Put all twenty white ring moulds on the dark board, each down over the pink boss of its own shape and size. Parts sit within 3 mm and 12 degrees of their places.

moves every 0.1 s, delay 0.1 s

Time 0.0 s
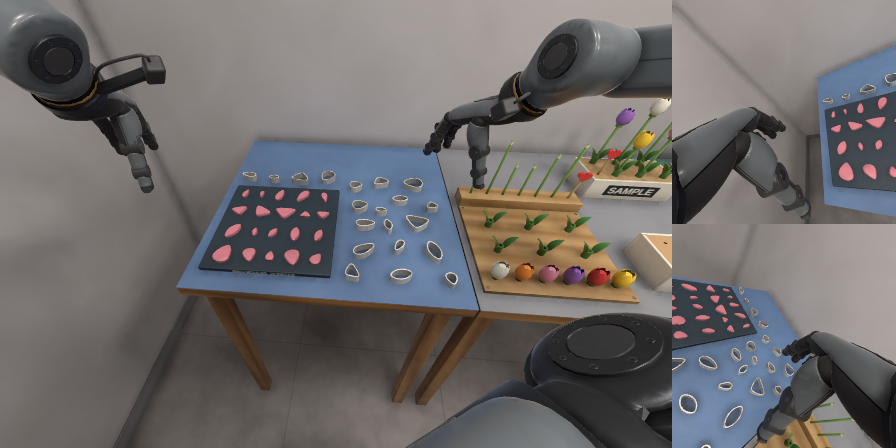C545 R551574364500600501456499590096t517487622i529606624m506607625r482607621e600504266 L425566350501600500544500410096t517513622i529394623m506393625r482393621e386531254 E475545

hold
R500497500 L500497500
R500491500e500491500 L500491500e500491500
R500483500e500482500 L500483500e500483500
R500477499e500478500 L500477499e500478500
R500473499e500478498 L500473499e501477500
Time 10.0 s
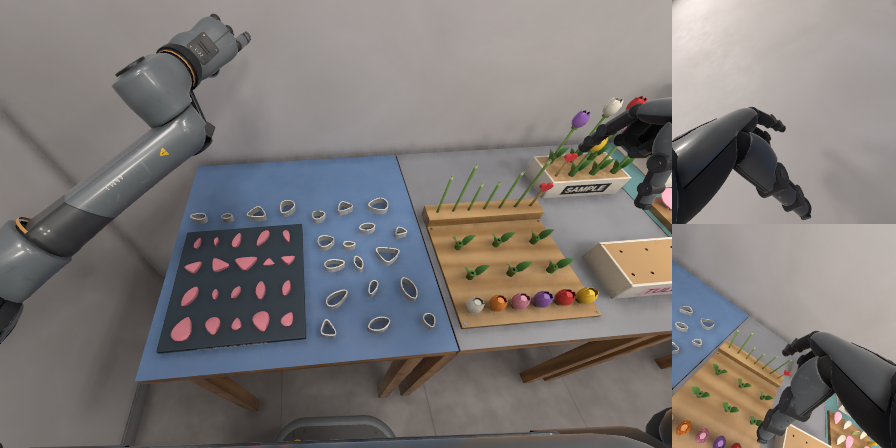C551 R600572334500600501496499600071t517487622i529605624m506544575r487540567e605502224 L436574404469555578440552439071t517513622i529395624m506456575r487459567e393585279 E498552

L447591477467469459500e501523477
L454589470468473468500e498517478
L462582465469476476500e497511481
L471570463473479481500e497508484
L479555465477483486500e497505487
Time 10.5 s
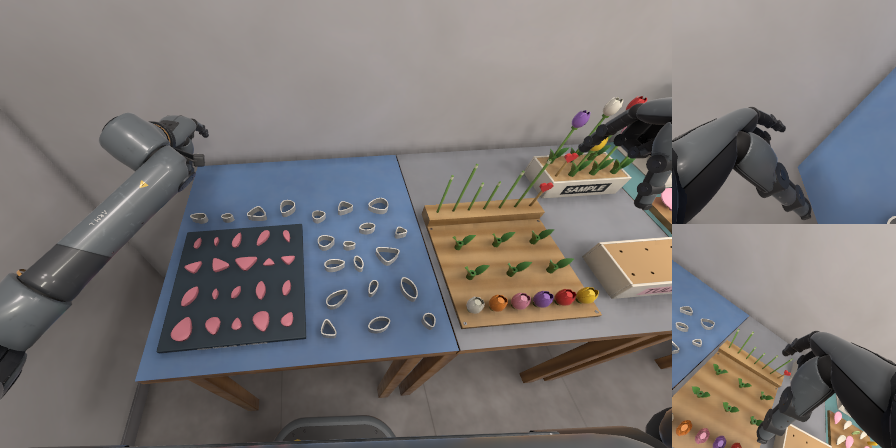C551 R600572334500600501496499600071t517487622i529605624m506544575r487540567e605502224 L414619385489597521505522403071t517513622i529395624m506456575r487459567e392593267 E498552

L485542471482487489500e498504490
L490528479487490493500
L494516486492494496500
L498506494
hold
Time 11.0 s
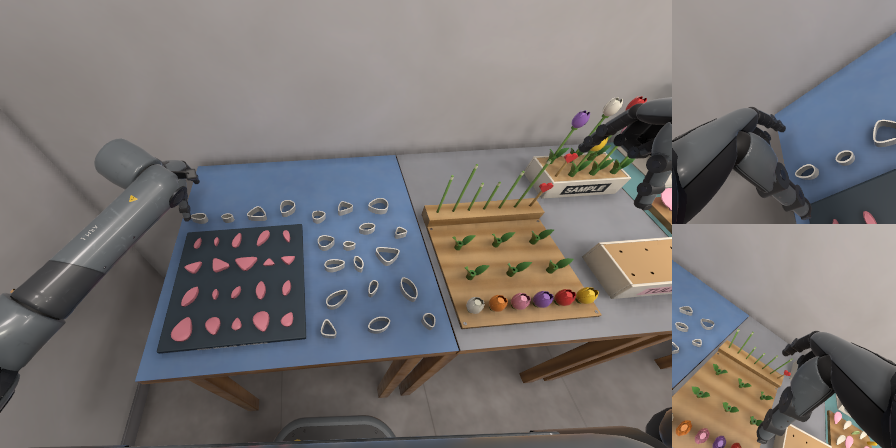C551 R600572334500600501496499600071t517487622i529605624m506544575r487540567e605502224 L409633374500600500522500402071t517513622i529395624m506456575r487459567e391595264 E498552

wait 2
L500500500
R499500501
R496501503501498501500
R492503507502496501500
R488505512504495502500
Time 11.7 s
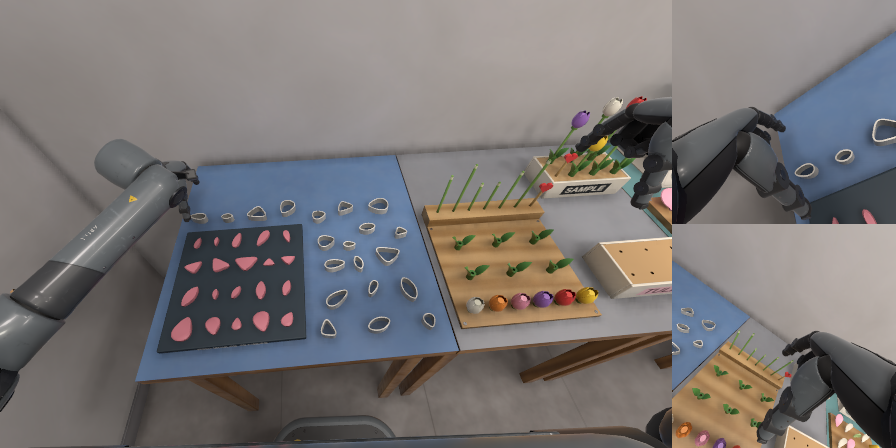C551 R598573335499600502493498600071t517487622i529605624m506544575r487540567e607503226 L409633374500600500522500402071t517513622i529395624m506456575r487459567e391595264 E498552

R483507517506493503500e510508512
R477508520507491504500e512511515
R472509523508490504500e516515518
R468509525510490505500e518519521
R464509527512490507500e518522523
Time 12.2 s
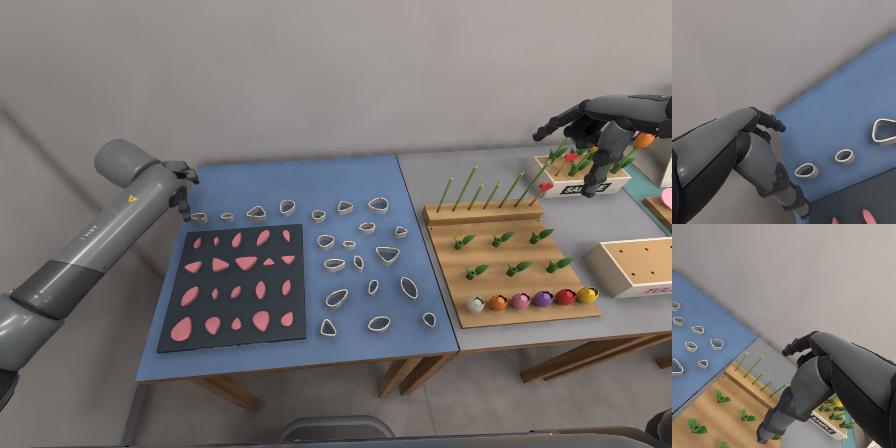C551 R587576345492599513480486597071t517487622i529605624m506544575r487540567e612508232 L409633374500600500522500402071t517513622i529395624m506456575r487459567e391595264 E498552

R461508528513490507500e518526525
R459507528514491508500e517531527
R457506528515492508500e516535528
R457505527515495509500
R457504527515497509500
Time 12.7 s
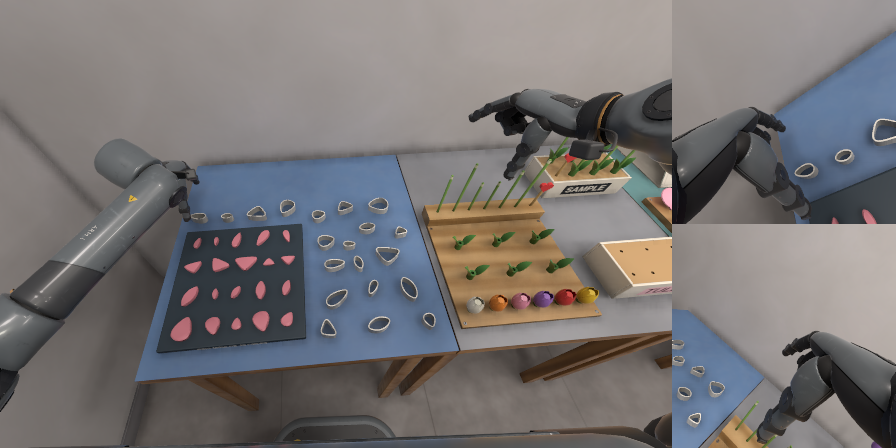C551 R565580361475591534468460586071t517487622i529605624m506544575r487540567e621522245 L409633374500600500522500402071t517513622i529395624m506456575r487459567e391595264 E498552

R458503526515500509500
R460502524513502509500e504549530
R463503521511505509500e501555527
R469507518508508509500e495557525
R471508515506509508500e490556523
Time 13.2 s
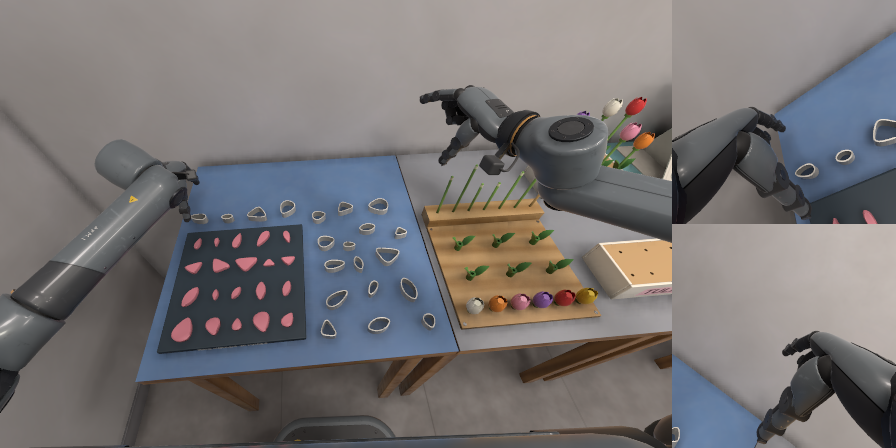C551 R545581374463576554480437575071t517487622i529605624m506544575r487540567e624547261 L409634374500600500522500402071t517513622i529395624m506456575r487459567e391595264 E498552

R475511513503510507500e486556519
R478515511500511505500e481555517
R484521511496513503500e477552515
R491528511492514500500e473548514
R496537510488514496500e471543513
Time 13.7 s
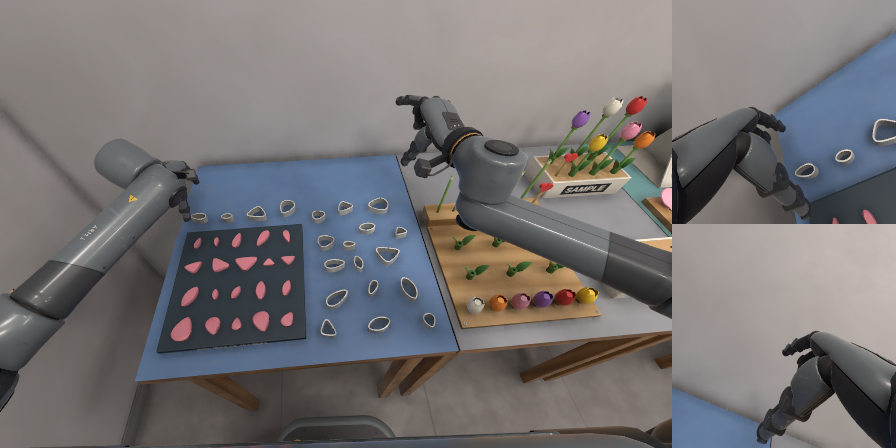C551 R534591382470574560503438578071t517487622i529605624m506544575r487540567e613580273 L409633374500600500522500402071t517513622i529395624m506456575r487459567e391595264 E498552

R496545507484513494500e469538512
R493548500481511492500e467534511
R489547493480507491500e467530510
R486544487479504491500e469526508
R484538483480501492500e471521507
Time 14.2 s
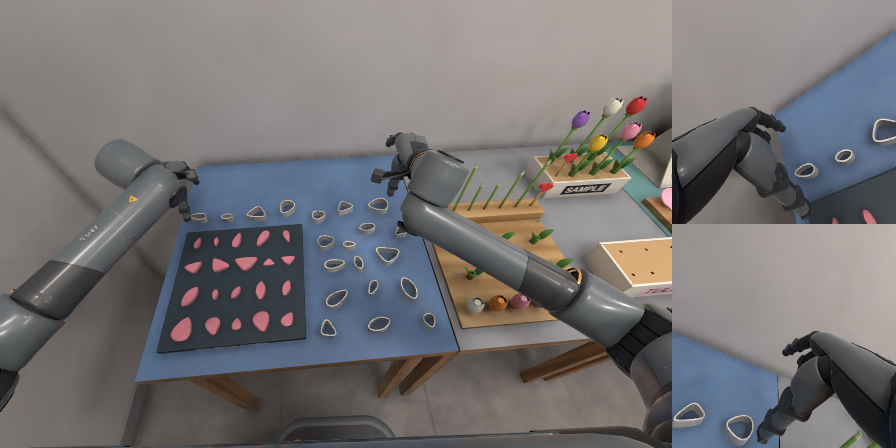C551 R530617380490593534511467594071t517487622i529605624m506544575r487540567e596598278 L409633374500600500522500402071t517513622i529395624m506456575r487459567e391595264 E498552

R482533481481499493500e473517505
R482528481483497494500e475514504
R484522482486496496500e479511503
R487516485488497497500e484508502
R490511488491498497500e487506502
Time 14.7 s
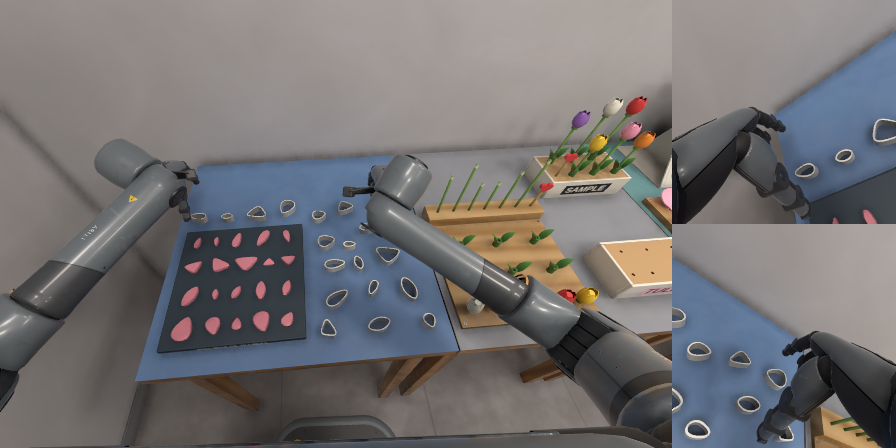C551 R522631369498600505505495600071t517487622i529605624m506544575r487540567e584605280 L409633374500600500522500402071t517513622i529395624m506456575r487459567e391595264 E498552

R493506492495498498500e492503501
Re497501500
R500501499499500500500
hold
hold
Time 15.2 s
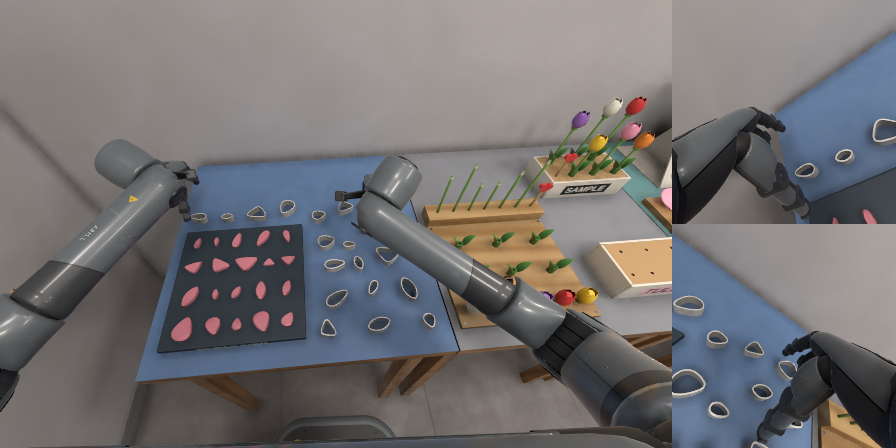C551 R520633367500600500503500600071t517487622i529605624m506544575r487540567e582606280 L409633374500600500522500402071t517513622i529395624m506456575r487459567e391595264 E498552

R500500500i500499501 L500501500i500501501
R500504499t500506502i499489502 L500505500t500494502i499511502
R500510498t500511502i498483502 L501511499t500489502i498517502
R499516498t500512501i499486500 L501517499t500488501i499514500
R499518498t500512500i499491499 L501519500500499499500t500488500i499510499
R500513498t500510500i499491500 L500514500t500490500i499509500
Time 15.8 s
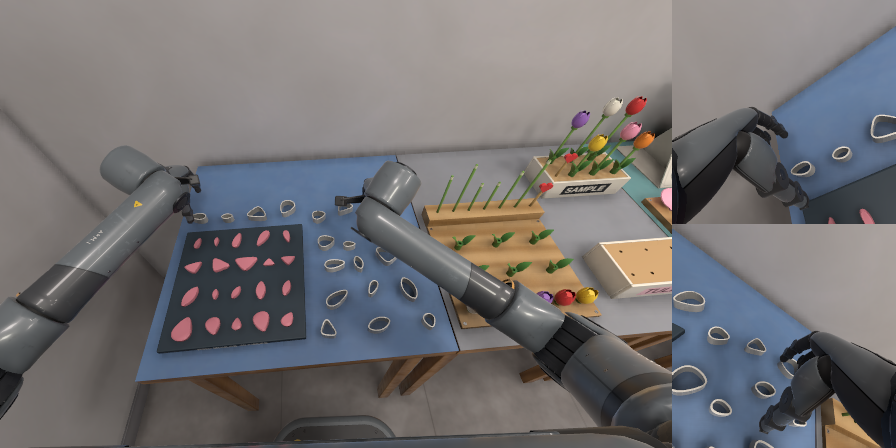C551 R520637367500600500503500600053t517497624i527590625m506544575r487540567e582607279 L410638374500600500522500402053t517503624i527410625m506456575r487459567e392596263 E498552

R500507499t500512500i499488500 L500507500500500500500t500488500i499512500
R500502500t500512500i499488500 L500503500t500488500i499512500
R500501500t500510500i499489500 L500501500t500490500i499511500
Rt500509500i500495500 Lt500491500i500505500
Rt500508500i500497500 Lt500492500i500504500
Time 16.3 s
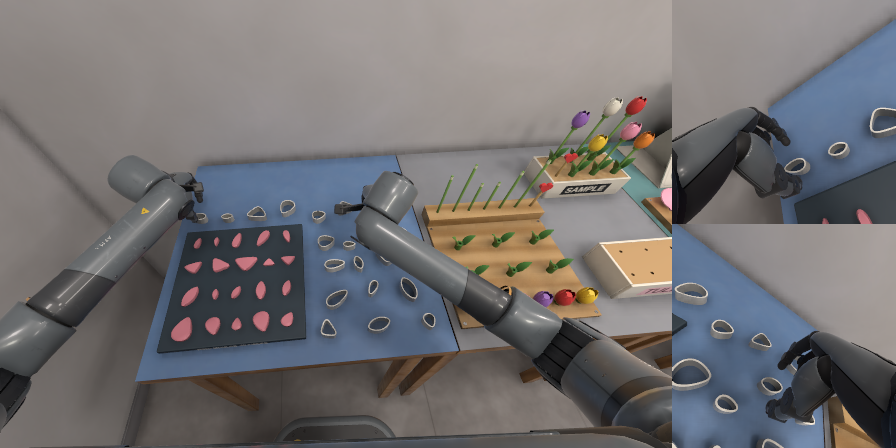C551 R520641366500600500503500600027t517515624i526573625m506544575r487540567e582608277 L410642374501600500522500402027t517485624i526428625m506456575r487459567e393598263 E498552

Rt500498500i500497500 Lt500501500
Rt500502499i499493498m500500497r500500497 Lt500500499i500506499m500500498r500500499
R500501500t500503500i500499500m500500499r500500499 Lt500498500i500501500m500500499r500501500
R500506500500500501500t500504500i500498500 Lt500497500i500501500
R500512499t500506499i500497499m500500498r500500499 Lt500494499i500504499m500500499r500500498
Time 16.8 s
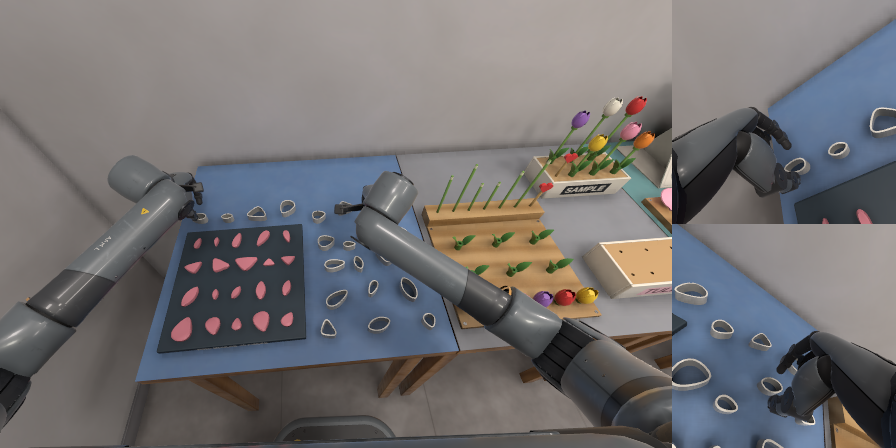C551 R520641366500600500503500600019t517519623i525567624m506544573r487540565e582608277 L410642374501600500522500402021t517482623i525433625m506456574r487459566e393598263 E498552

R500515499t499500500i500501500m500500501r500500501 Lt500497500i500498500m500500501r500499500
R500514499t499501500 Lr500500501
R500510500 Lr500500501
R500506500t500501500
R500503500
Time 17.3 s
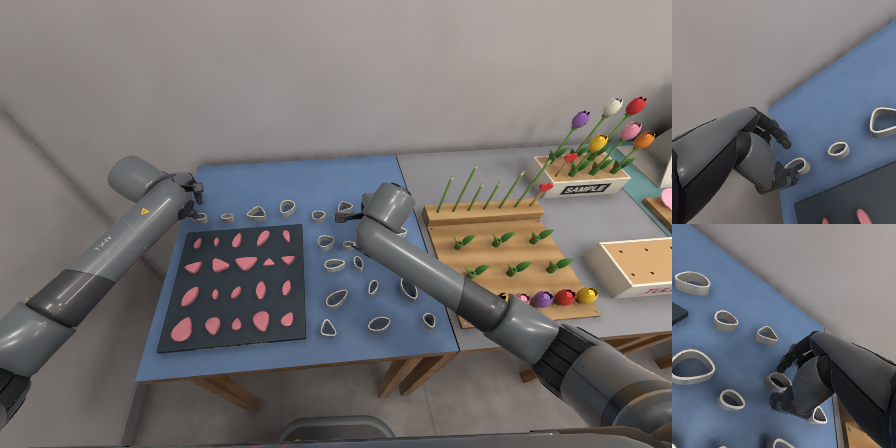C551 R520648366499600500503500600017t516523623i526569625m506544575r487540566e581610275 L410642374501600500522500402018t517477624i526430625m506456575r487460567e393598263 E498552

Ri500501500
hold
hold
Rt501505500i500496500
hold
Rt500504500
